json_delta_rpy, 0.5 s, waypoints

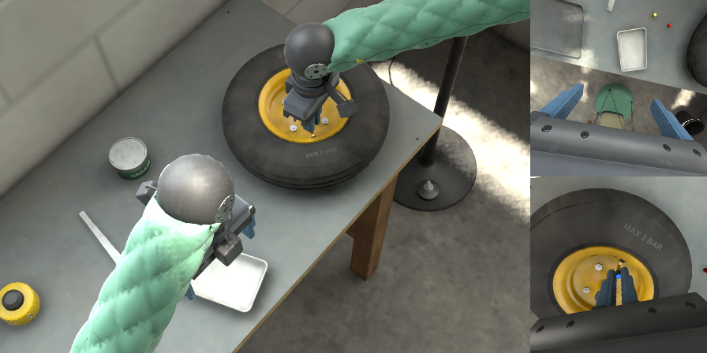R 758 -256 89, 0 0 -100, -13 99 0, 9. L 635 91 271, 0 0 -100, 0 -100 0, 110. Camera 300 281 1190, 36 -32 -88, -74 -67 -6

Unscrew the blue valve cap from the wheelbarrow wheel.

{"right": {"position": {"x": -0.4, "y": -1.3, "z": 0.4}, "rotation": {"roll": 0.1, "pitch": 0.0, "yaw": 64.3}, "grip": 0.00}, "left": {"position": {"x": 0.1, "y": 0.0, "z": -0.3}}}
